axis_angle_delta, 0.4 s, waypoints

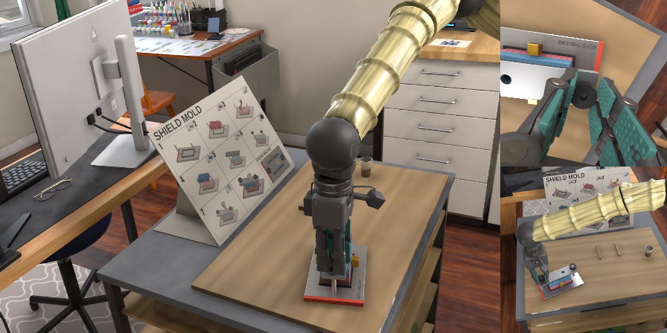R 534 399 105, 0 0 -100, -23 97 0, 24. Camera 176 1083 698, 55 -70 -46, -81 -58 -9

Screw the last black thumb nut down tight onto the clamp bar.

position: 0.0 0.1 -0.1; rotation: 0.00 0.00 -1.00 45.6; gripper: 0.0
